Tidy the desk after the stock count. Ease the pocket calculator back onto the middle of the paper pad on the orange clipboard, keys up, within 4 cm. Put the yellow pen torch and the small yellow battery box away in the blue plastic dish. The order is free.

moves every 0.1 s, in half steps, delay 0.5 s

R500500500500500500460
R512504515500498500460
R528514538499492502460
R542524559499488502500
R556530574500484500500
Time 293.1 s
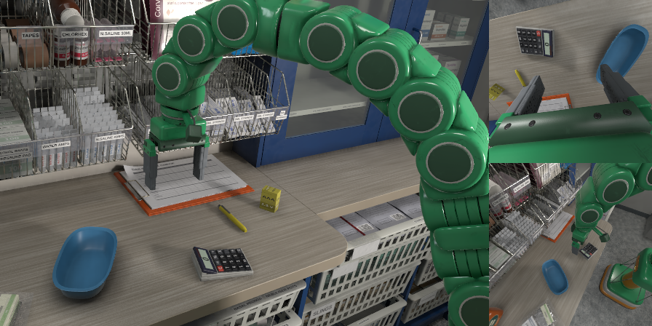C527 R480628467500600501417501444094e539543439

R564532581500484500500
R561532584500484500500
R561534584500482500500
R564536584503482499500
R564534584503482499500
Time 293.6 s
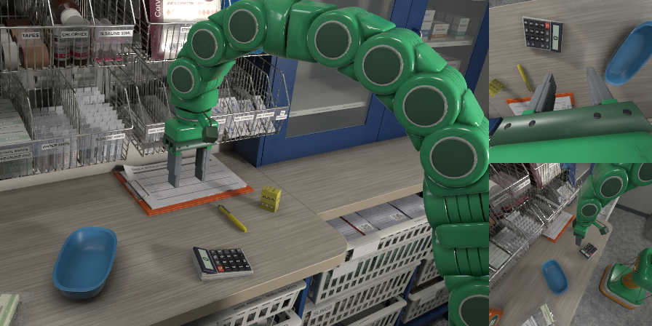C527 R489633479500600500423500437052e545544447

R563534585501482498500
R561534584500484500500
R561532584500484500500
R560532586503484499500
R560534586503482499500
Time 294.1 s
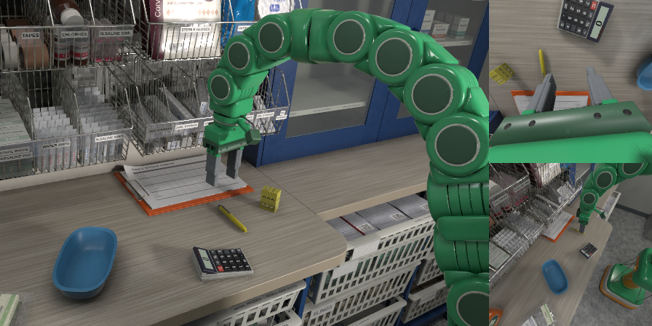C527 R507642502499600500434499425052e556548464

R563536585501482498500
R563536583501484498500
R552530571502486501500
R540520556502490501500
R522510532501494498500
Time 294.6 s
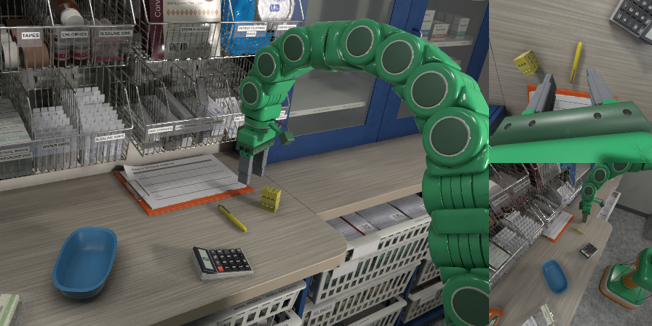C527 R524651526499600500447499415052e567555482

R508504513
hold
R500500500
R500500500502500501486
R500514500
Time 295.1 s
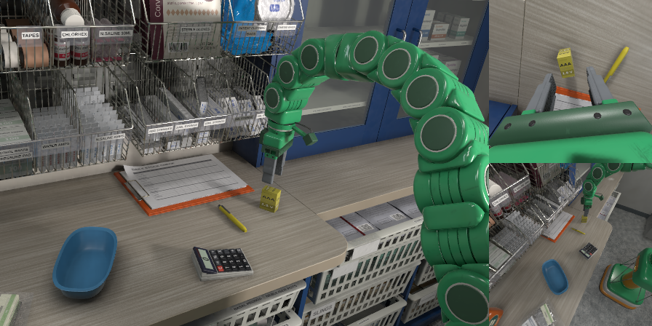C527 R537658542500600499457499410052e574562494

R499536497
R499550497
R500554500
R500546500
R499532497
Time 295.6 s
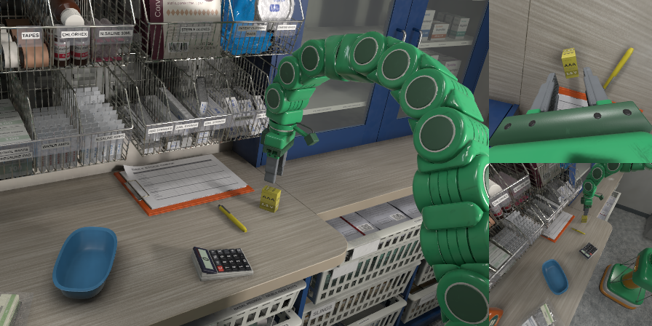C527 R537660543500600500458500409038e574563494

R499518497
R500506500
hold
hold
hold
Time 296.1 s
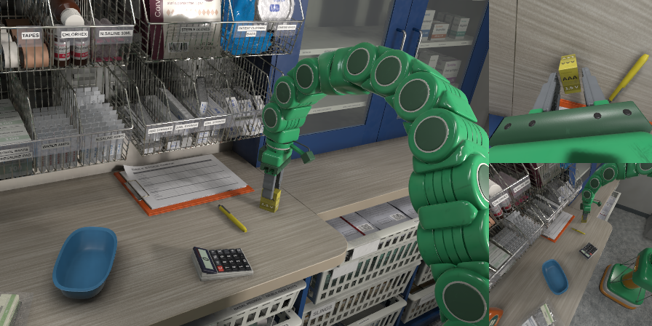C527 R537673542500600500458500409038e572569497

hold
R500498500500500500495
hold
R500500500500500500495
hold
R500500500500500500495
hold
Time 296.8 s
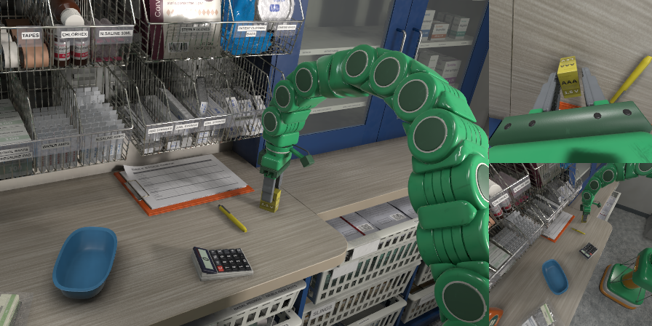C527 R537673542500600500458500409033e572570497

hold
hold
R500494500500500500495
R497474498
R490452493500502500500
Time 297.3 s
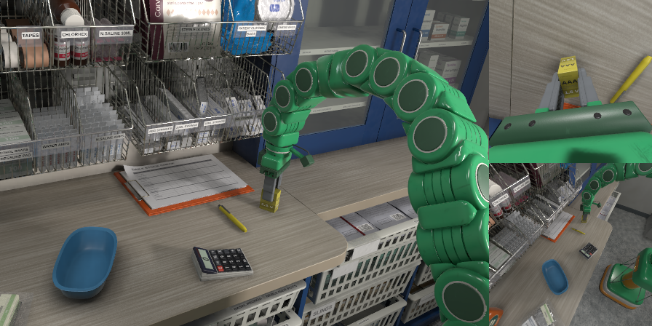C527 R537673542500600500458500409027e572570497

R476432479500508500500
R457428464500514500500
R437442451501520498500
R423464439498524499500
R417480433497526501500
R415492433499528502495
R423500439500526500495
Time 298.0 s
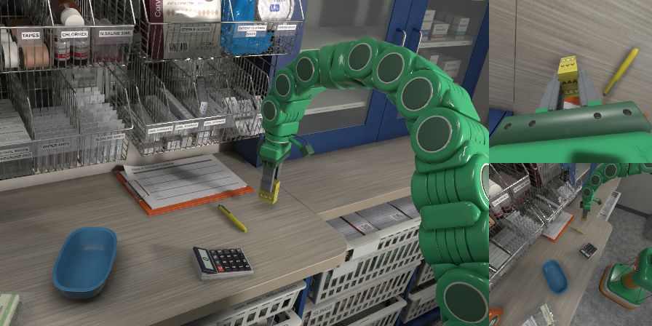C527 R533661539499600501454500411027e570562491

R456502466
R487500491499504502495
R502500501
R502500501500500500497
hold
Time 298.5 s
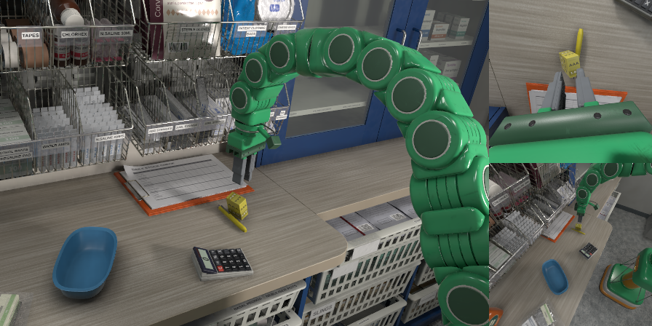C527 R511655522500600501434501425017e553558478

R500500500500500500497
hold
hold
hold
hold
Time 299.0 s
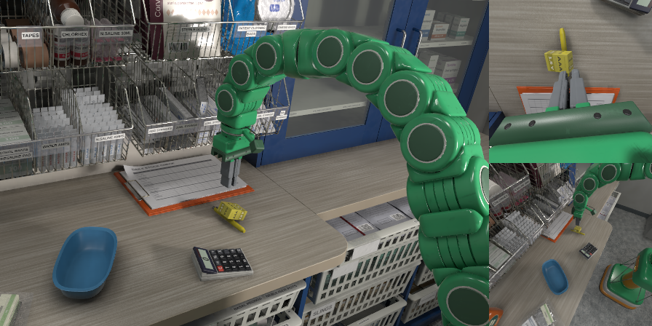C527 R507655520500600501431501428007e552558478

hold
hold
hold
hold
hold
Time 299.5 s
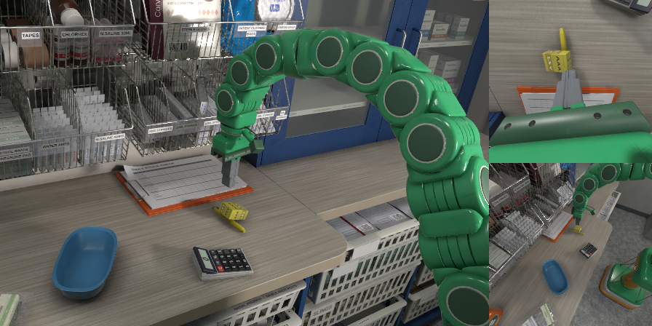C527 R507655520500600501431500428000e552559478

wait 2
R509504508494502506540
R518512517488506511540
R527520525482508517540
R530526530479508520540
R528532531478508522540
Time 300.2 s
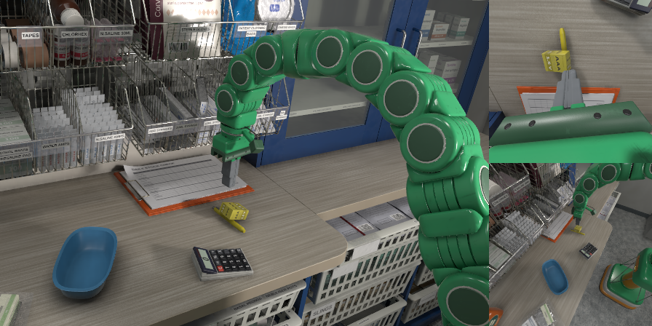C527 R508655520500600501431500428000e552559478

R522536524481508521530
R511534512487506516500
R503526502492504509500
R500514500
hold
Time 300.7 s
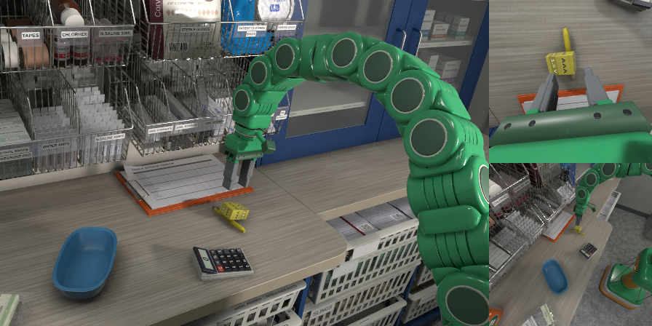C527 R514660526486598487428480433059e567565493

hold
hold
R496516495500500500497
R494534491501500498492
R491540492
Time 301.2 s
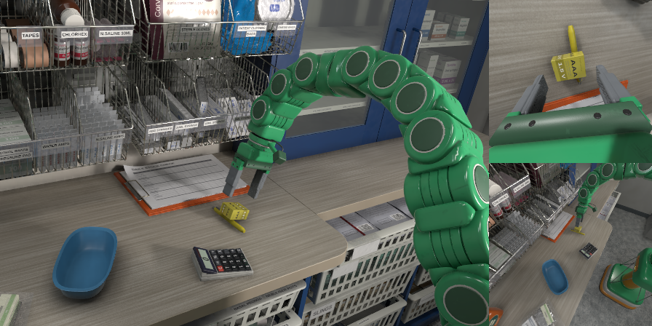C527 R516667528475594479428467438082e572571499

R490538493
R491530492
R496520492
R498512496
hold
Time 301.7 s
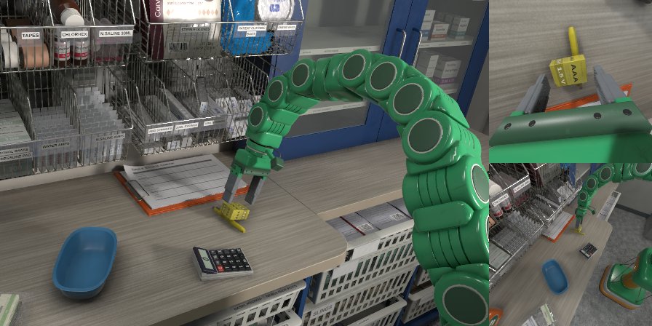C527 R514674527476595479428468438074e570574499

R500500500
hold
R500500500500500500495
hold
R500500500500500500495
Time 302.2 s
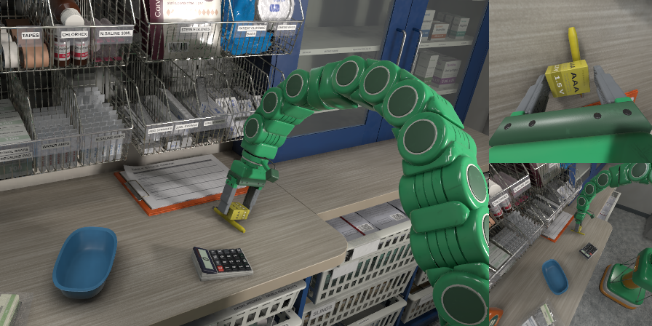C527 R513678526476595479428468438074e569577500

R500498500500500500495
R500498500500500500495
R500500500500500500495
hold
R500500500500500500495
hold
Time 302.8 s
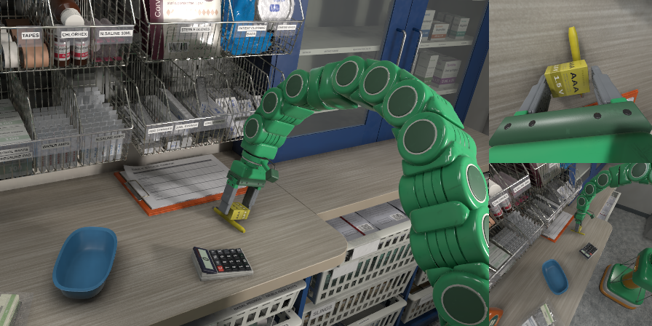C527 R513678526476595479428468438064e569577500

hold
R500496500
R499478497505498496500
R493458493507494493500
R474444478511488488500
R455438460513480487500
R440450446513472487500
R429470441512466489500
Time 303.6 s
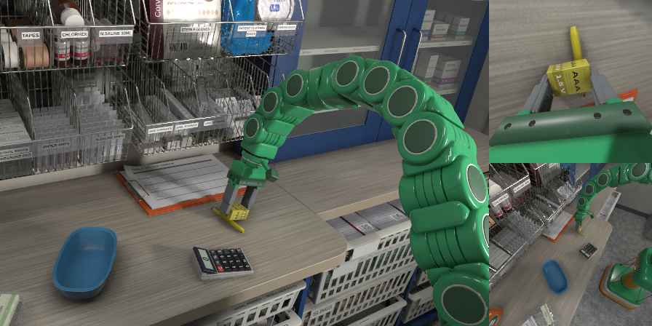C527 R513677526476595479428469438060e568575498

R422486436512466493500
R422494433511466495500
R423498432511466495500
R423498432509466497500
R422500433508464498500
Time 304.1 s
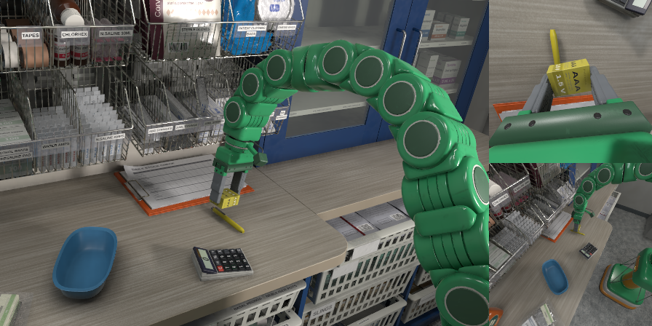C527 R502664516490599488438484423060e551565483

R422500433508464498500
R420500432506466499500
R417500433503466499500
R417498433502466501500
R421498431501466503500
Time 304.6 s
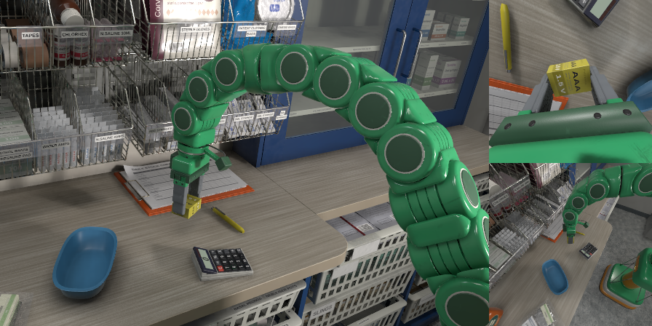C527 R480662497498600496467496406060e530566466

R420500432499466502500
R425502436500466500500
R440498450501474503500
R460500463499482502500
R479500484
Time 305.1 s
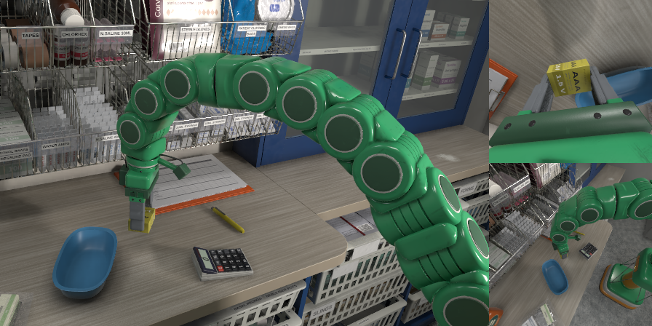C527 R455662477500600500503500400060e512571451

R493498496500498500500
hold
hold
hold
hold
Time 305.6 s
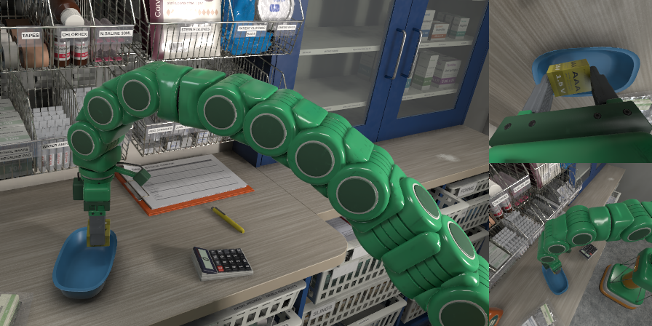C527 R441663465500600500524500403060e502577443

R501498503
hold
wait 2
R499524497
R499552497502498501500
R499560497
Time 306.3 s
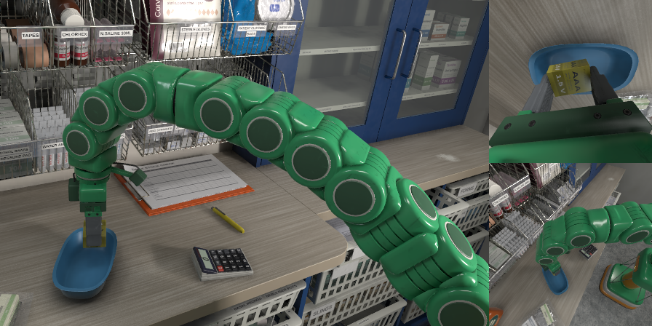C527 R440662465500600500525500403060e502577444

R501556498
R500544500
R503528499
R500514500
R498506499500500500510
R500502500500500500509
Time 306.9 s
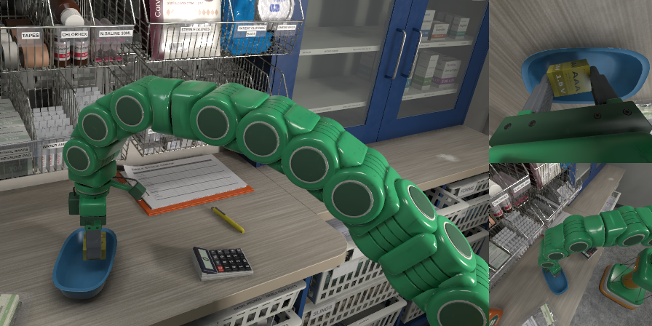C527 R440673464500600500525500403060e500583444

R500500500
hold
hold
hold
R503474502500502500500
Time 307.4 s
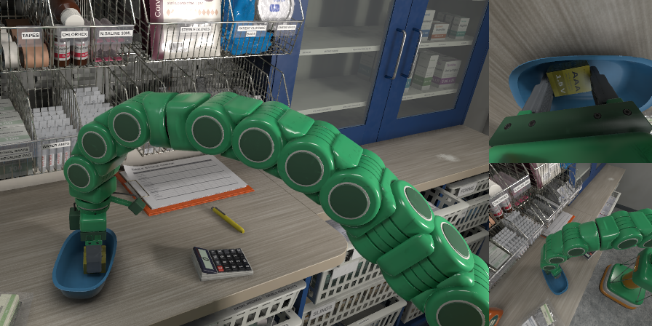C527 R440679464500600500525500403070e499585444

R510446507500504500500
R529430522500512500500
R549430535500522500467
R564448545500528500500
R574470554498532499500
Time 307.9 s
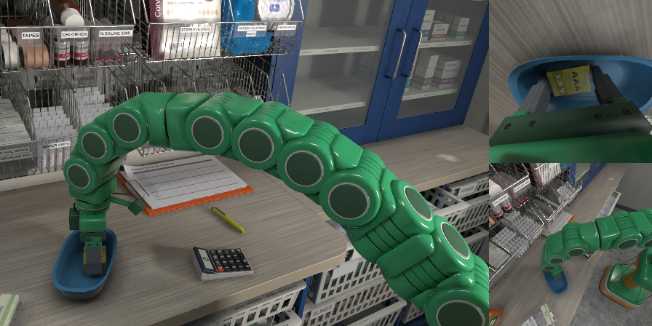C527 R440677465500600500525500403069e500584444

R581486559498536499500
R582500557498536499500
R579504558501536498500
R578506559501534498500
R579506558500534500500
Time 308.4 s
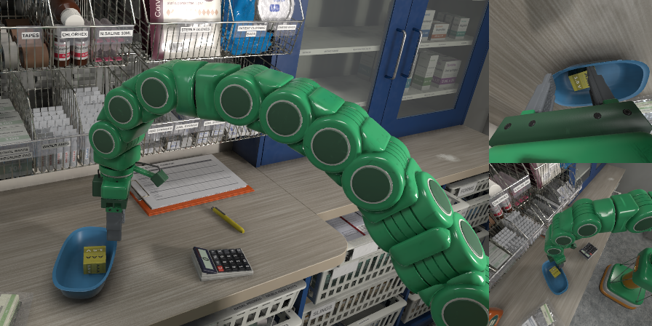C527 R454662475499600500504500400039e513570449

R582508557498536499500e558490546
R578504559500536500500e558490546
R578504559501534498500
R581506559499534497500
R579508558499536497500
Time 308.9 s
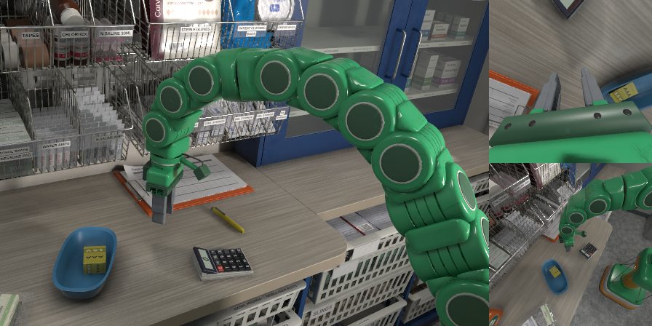C527 R477663491499600500470500405036e529564460

R578506559501536498500
R576504556500532500500
R559504542500524500500
R539502528501518498500
R519500515501510498500
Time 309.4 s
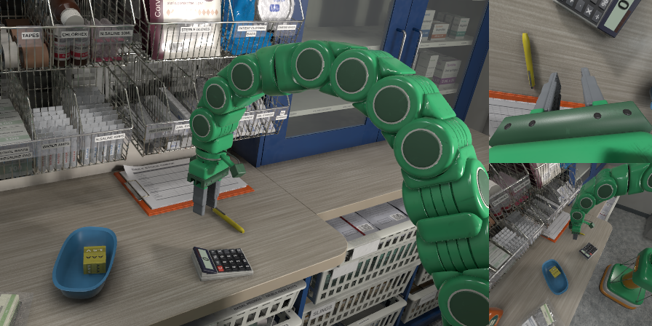C527 R499665507499600500440499420036e545562472

hold
hold
R500500500
hold
hold
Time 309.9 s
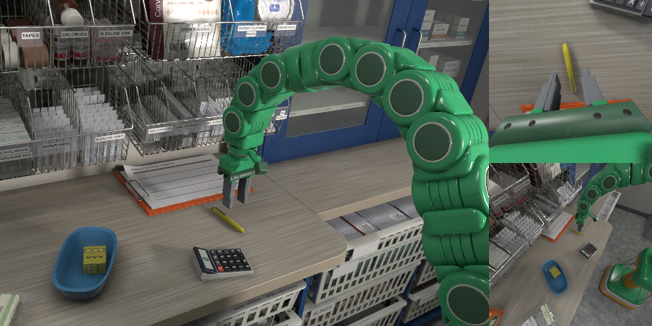C527 R513666517500600500424500435036e555561478

R500524500500500500489
R500548500
R502560501
R502560501
R500546500
R500528500
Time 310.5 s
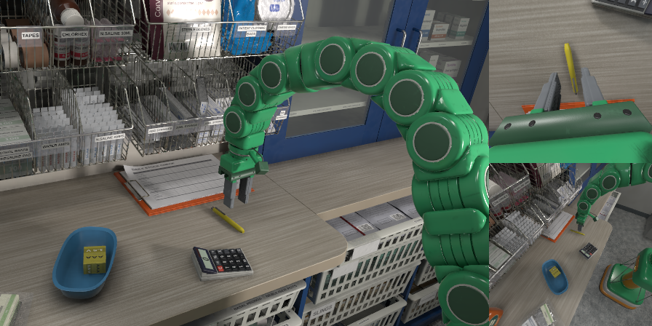C527 R513668517500600500424500435035e554562478

R500514500
hold
hold
hold
R501500498500500500492
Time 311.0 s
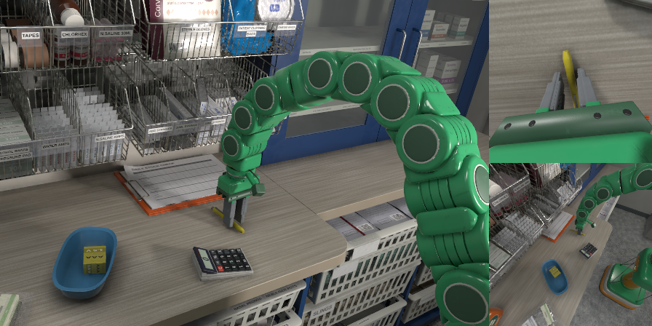C527 R513681517500600500424500435025e551570482

hold
R500500500500500500493
hold
R500500500500500500495
hold
R500496500
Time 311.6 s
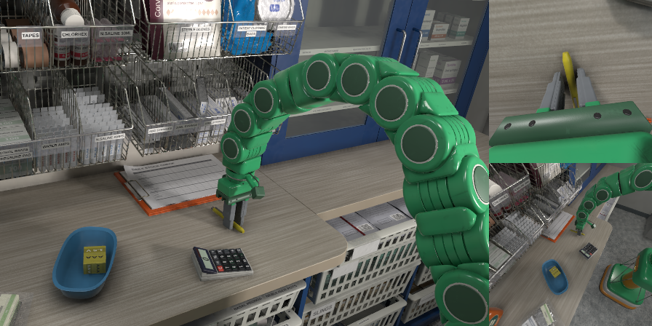C527 R514682517500600500424500435017e551570482

R498478499
R493456496
R481436482500504500500
R465426469498508499500
R447436457498510499500
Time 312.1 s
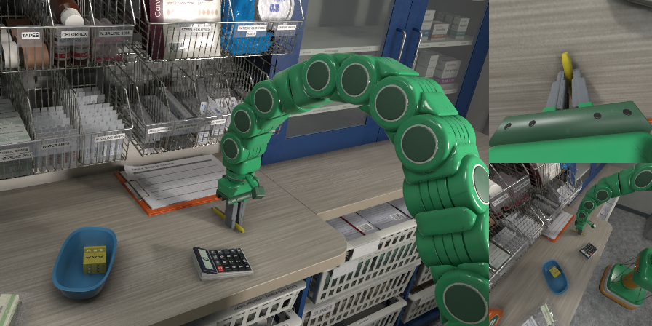C527 R513682517500600500424500435012e551570482

R435454442500512500500
R426472434500512500500
R423486432499512502500
R423494432499514502500
R423498432499514502500
